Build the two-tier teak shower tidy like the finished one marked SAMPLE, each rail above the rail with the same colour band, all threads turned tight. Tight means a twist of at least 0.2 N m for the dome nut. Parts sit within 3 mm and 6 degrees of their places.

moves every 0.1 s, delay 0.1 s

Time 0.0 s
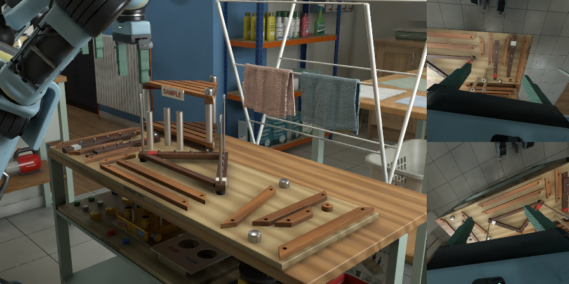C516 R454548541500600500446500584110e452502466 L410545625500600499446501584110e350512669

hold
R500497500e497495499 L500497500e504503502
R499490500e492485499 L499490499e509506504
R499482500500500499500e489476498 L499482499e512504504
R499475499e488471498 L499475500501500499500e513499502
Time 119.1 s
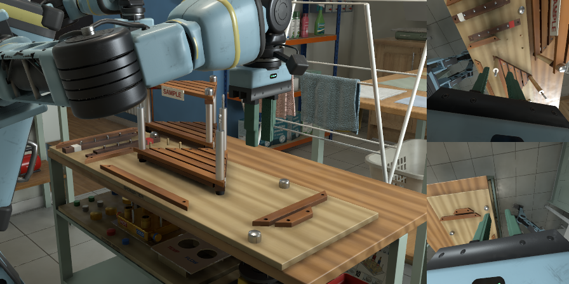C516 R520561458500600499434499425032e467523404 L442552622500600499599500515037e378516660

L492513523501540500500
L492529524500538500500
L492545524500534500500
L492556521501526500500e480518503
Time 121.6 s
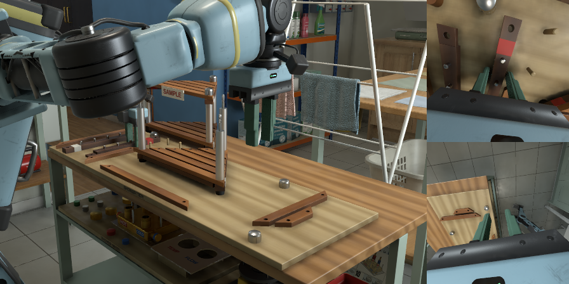C516 R520561458500600499434499425032e467522404 L435621644500600499567500426037e364542662

hold
hold
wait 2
L500485500
L500471500
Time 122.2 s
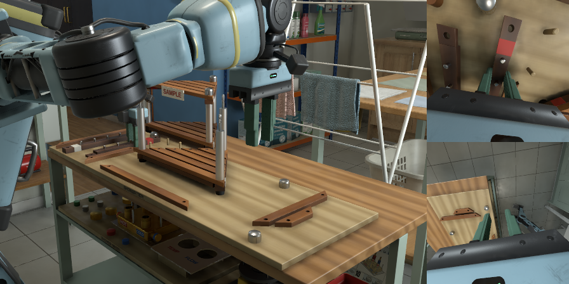C516 R520561458500600499434499425032e467522404 L435621645500600499567500426025e364542662

L500467500
L500473500
L501484500
L500495500
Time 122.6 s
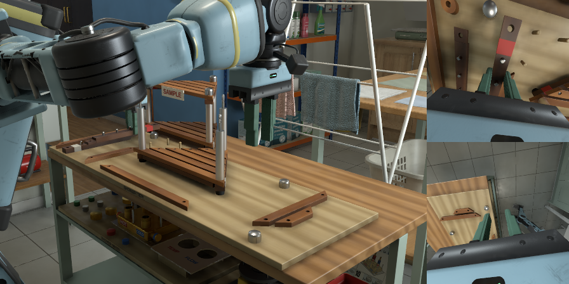C516 R520561458500600499434499425032e467522404 L435609644500600500567499426025e362538663

hold
hold
L500487500500497500500
L500473500500494500500
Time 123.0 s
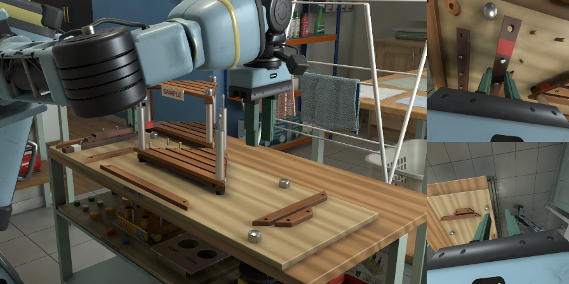C516 R520561458500600499434499425032e467522404 L435607644500600499567500426025e362538663

L501457500500489500500
L503447498500484501500e502483501
L507441494500478501500e510481500
L511441489500472501500e517481499
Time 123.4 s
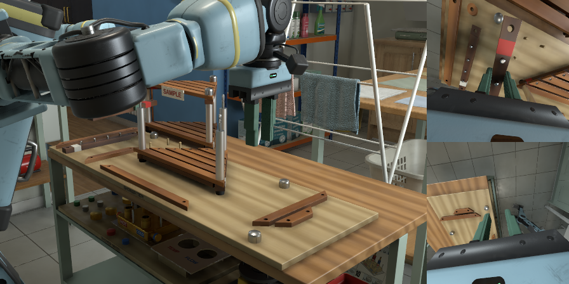C516 R520561458500600499434499425032e467522404 L436587644500600500581500441025e361533663

L516448485500467500500
L520458482500463500500
L522469479499462501500
L524480477499462500500
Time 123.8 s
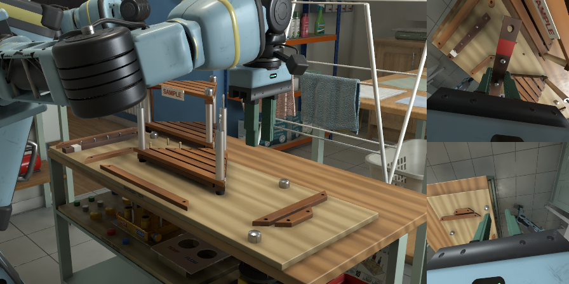C516 R520561458500600499434499425032e467522404 L443566637500600499599500489025e370525662

L525489476500462500500
L526495475500462500500e532491490
L526498474500462500500e531491489
L526499474500462500500e530493488
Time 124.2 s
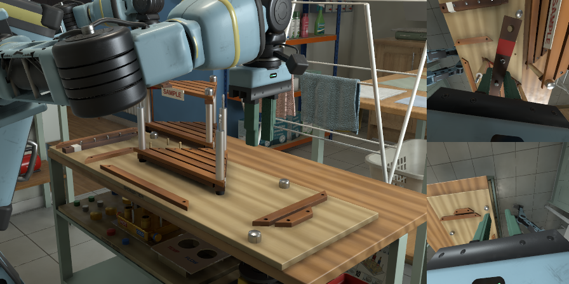C516 R520561458500600499434499425032e467522404 L454561626499600499590501544025e384522659

L526501474500461500500e531495486
L526499475500462500500e529494485
L521500479500462500500e524497487
L514500485500463500500e515497491
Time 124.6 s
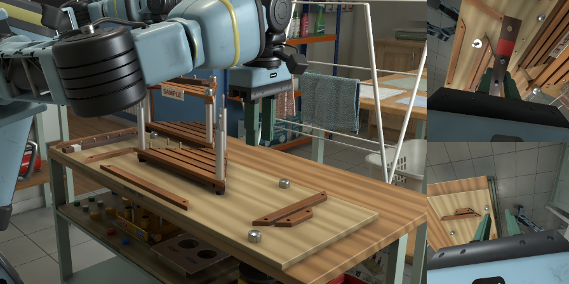C516 R520561458500600499434499425032e467522404 L465562615498600499550502587025e398519653

L507500493500467499500e506497496
L502502498500474499500e501498499
L500509500500485500500
L500514500500493500500
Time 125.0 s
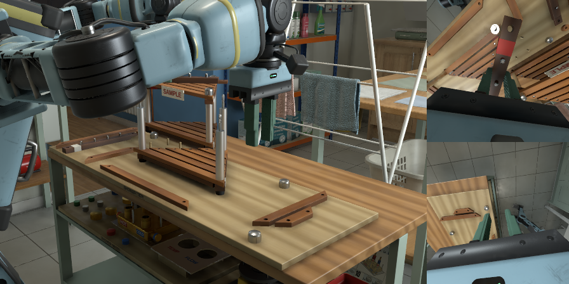C516 R520561458500600499434499425032e467522404 L468562612499600499508502600025e402518650

L500511500
hold
hold
L500500500
hold
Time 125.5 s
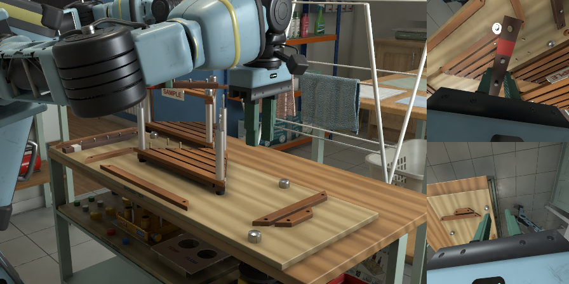C516 R520561458500600499434499425032e467522404 L468566612499600499504502600025e402519651

L500500500
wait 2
L500501492
L500502485
L500505486500500499500
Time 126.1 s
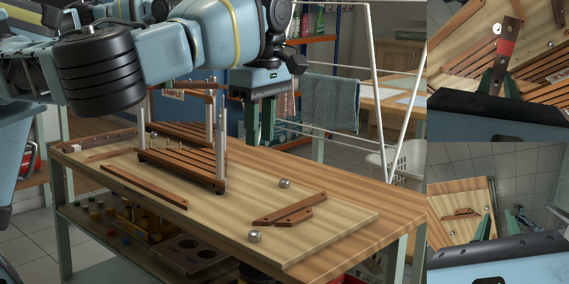C516 R520561459500600499434499425032e467522404 L468566611499600498504502600025e402520650

L499507492500500498500
L499508497500500498500
L500507500
L500505500
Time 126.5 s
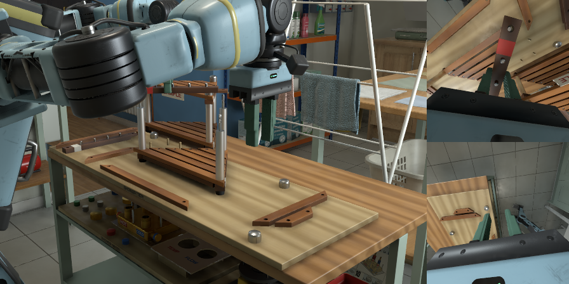C516 R520561458500600499434499425032e467522404 L468569607501600499504501600025e403521650

L500503500500500501500
L500502500
L500501500500499501500
L500501500
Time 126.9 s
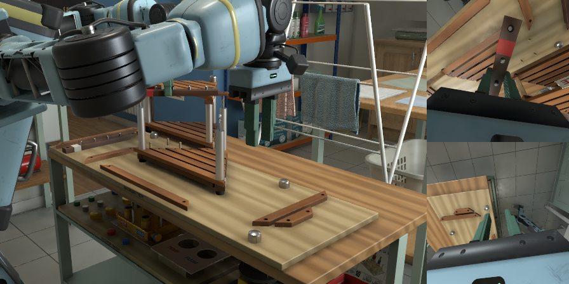C516 R520561458500600499434499425032e467522404 L468571607501600499504501600025e403522650

L500502500
L500503500500500501500
hold
hold
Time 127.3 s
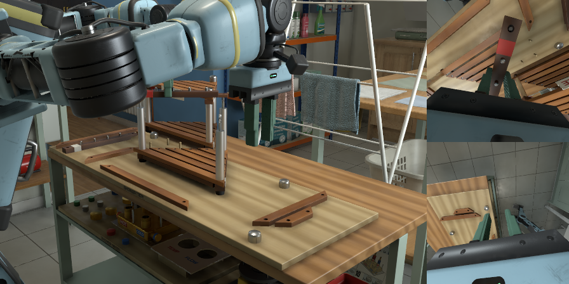C516 R520561458500600499434499425032e467522404 L468572607500600499504501600025e404522650

hold
L500510500
L500519500
L499520500
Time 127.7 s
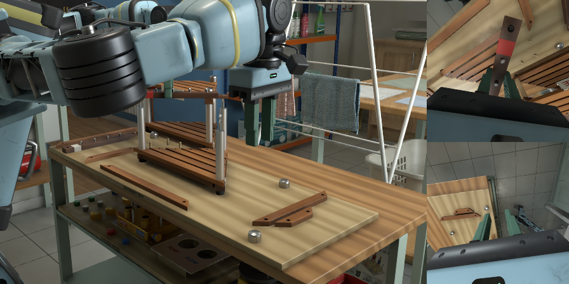C516 R520561458500600499434499425032e467522404 L468573607500600499504501600025e404523650

L500514500
L500513500
Le499500501
hold
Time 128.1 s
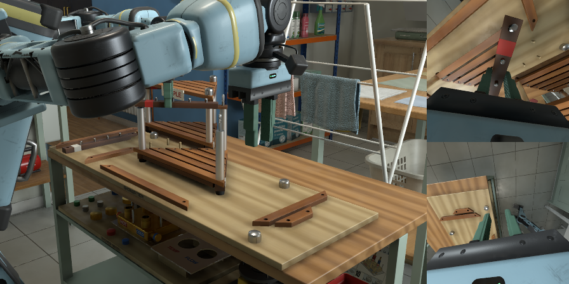C516 R520561458500600499434499425032e467522404 L468580607500600499504501600026e404526650

hold
L500500500500500500510
L500500500
hold
